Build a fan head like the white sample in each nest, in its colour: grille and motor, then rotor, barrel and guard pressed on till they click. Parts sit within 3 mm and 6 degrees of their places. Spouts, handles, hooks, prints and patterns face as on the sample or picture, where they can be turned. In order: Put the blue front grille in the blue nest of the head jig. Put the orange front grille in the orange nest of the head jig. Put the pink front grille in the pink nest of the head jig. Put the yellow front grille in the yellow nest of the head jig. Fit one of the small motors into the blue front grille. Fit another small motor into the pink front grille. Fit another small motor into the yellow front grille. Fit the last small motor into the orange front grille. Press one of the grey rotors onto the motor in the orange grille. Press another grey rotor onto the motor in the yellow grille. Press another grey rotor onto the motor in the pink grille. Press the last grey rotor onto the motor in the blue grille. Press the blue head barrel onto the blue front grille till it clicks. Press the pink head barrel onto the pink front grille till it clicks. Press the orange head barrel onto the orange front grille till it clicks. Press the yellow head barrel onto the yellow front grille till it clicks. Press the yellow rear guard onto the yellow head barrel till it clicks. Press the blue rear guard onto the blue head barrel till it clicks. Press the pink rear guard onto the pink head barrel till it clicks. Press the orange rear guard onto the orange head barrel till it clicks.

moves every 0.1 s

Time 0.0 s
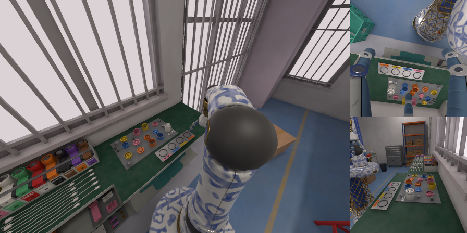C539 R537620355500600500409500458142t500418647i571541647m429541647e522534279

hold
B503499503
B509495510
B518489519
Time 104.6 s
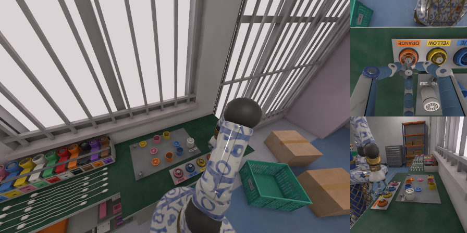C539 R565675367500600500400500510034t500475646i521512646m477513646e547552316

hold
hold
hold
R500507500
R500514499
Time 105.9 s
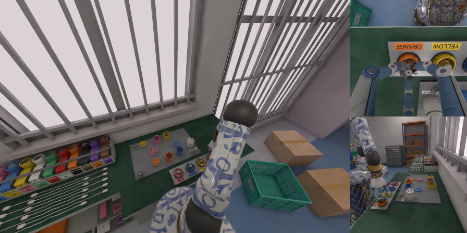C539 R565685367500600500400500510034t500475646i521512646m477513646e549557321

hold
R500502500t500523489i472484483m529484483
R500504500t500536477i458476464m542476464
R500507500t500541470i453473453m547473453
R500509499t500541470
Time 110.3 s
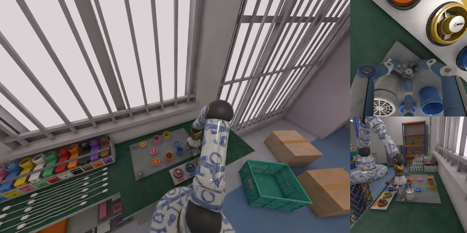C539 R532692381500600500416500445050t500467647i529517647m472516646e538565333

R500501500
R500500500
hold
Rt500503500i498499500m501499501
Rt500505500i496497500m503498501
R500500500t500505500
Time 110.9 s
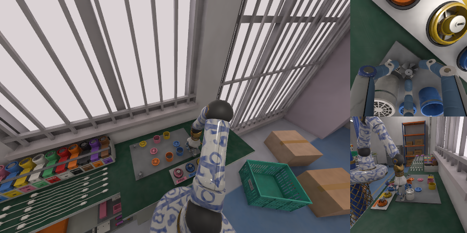C539 R532693381500600500416500445046t500469647i528516647m472516647e538565333

Rt500505500i496498500m505498500
Rt500505500i495498500m505497500
Rt500505500i495498500m505497500
Rt500501500i499499500m501499500
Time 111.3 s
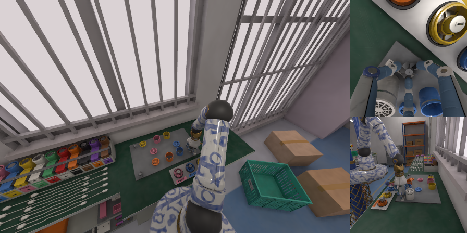C539 R532693381500600500416500445037t500475647i524514647m476514647e538565333

Rt500505498i493496497m508496497
Rt500510496i487492494m514492494
Rt500513494i483490492m518490491
R500499500m516490492
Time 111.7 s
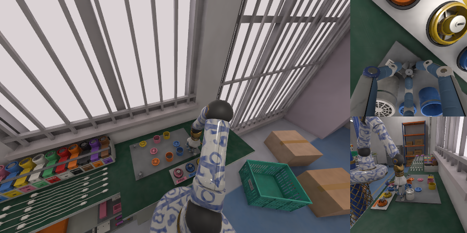C539 R532693381500600500416500445034t500476646i523512646m478513646e538565333

R500496500i484492493
R500492499
R501486498500501500500i483492492
R502481497500503500500
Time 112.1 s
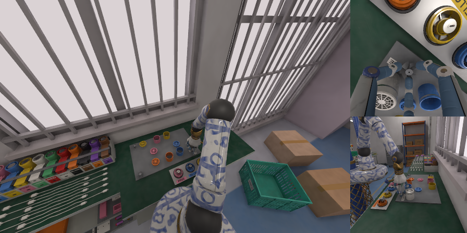C539 R532688381500600500416501446034t500476646i523513646m478513646e538562331

R503477494500507500500
R505476490499511500500
R507478486499514500500
R510481482500516500500
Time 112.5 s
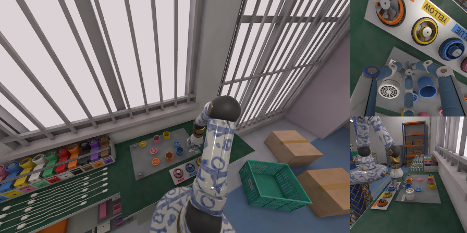C539 R535679376500600500408500462034t500476646i523513646m478513646e537555324

R511486478500517500500
R512491476499517501500
R513494476499517500500
R513495476500517500500
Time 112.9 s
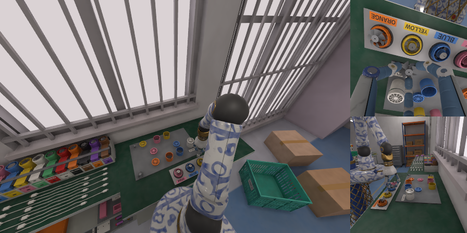C539 R540675365500600500401500486034t500476646i523513646m478513646e537549316

R511497477500517500500
R511499480499516500500
R508501486499513500500
R504503492499508500500
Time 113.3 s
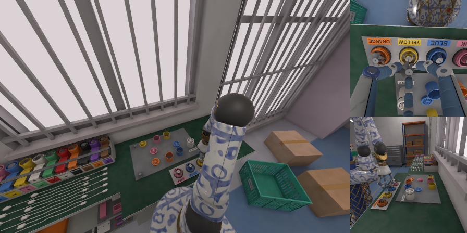C539 R544675358500600500400500508034t500476646i523513646m478513646e536546311

R502503497500504500500
R501501499500501500500
R500500499
hold
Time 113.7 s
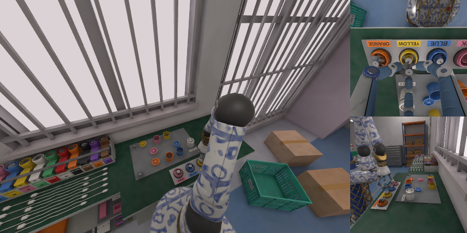C539 R544675357500600500400500510034t500476646i523513646m478513646e537546312

hold
hold
R500507500
R500514500
R501517500
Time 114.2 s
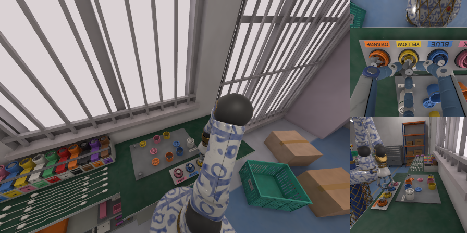C539 R544678357500600500400500510034t500476646i523513646m478513646e537548314

R501515500
R500512500
R499508500
R499506500
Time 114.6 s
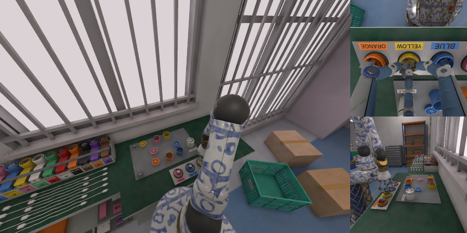C539 R544684357500600500400500510034t500476646i523513646m478513646e538551318

R500504500
R500502500
R500501500
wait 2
R500502500t500523489i471485483m528482482
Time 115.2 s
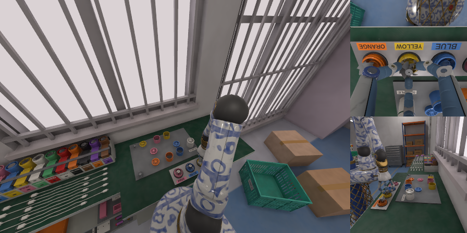C539 R544685358500600500400500510034t500476646i523513646m478513646e539551319

R500504500t500536477i457477464m542474463
R500507500t500541470i453474453m546472452
R500510500t500541470
R500511500t500540471i454473455
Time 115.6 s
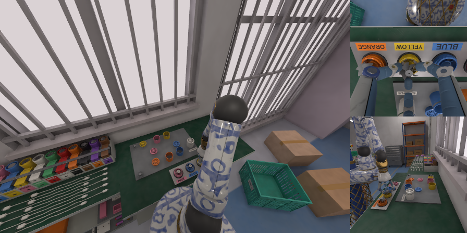C539 R545686358500600500400500510032t500477645i521513644m478512645e539552320

R500512500m547473454
R499513500
R499514500
hold
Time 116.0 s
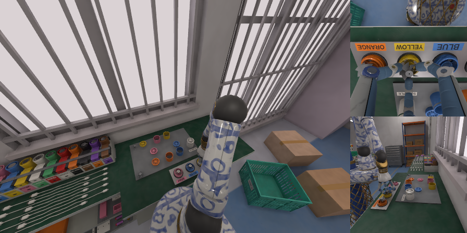C539 R545686358500600501400500510032t500478644i521513644m479513645e539552321

hold
R500507500t500522489i472483484m529483483
R500501500t500501500i499500501m501500501
R500500500t500499500i500500501m500500501
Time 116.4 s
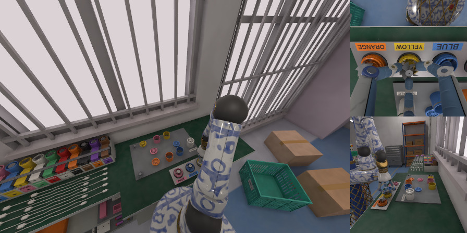C539 R545686358500600500400500510033t500476644i523513645m478513645e539552319

Rt500499500i500501500m499500500
R500501500t500499499i500500499m499500499
R499499500t500498499i500501499m499500499
R499493500t500497499i502501499m498501499
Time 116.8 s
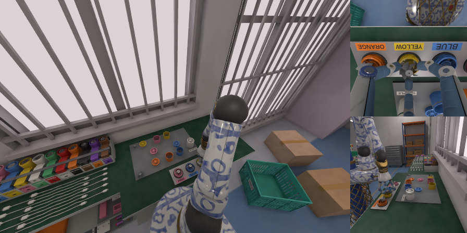C539 R544685358500600500400500510039t500473644i524514645m476514645e539552319

R496486501t500497500m498501500
R488479503500502500500i501501500m497501500
R477474506500503500500t500497502i502501501m497501501
R465476510500504500500t500497502i503501502m497501501
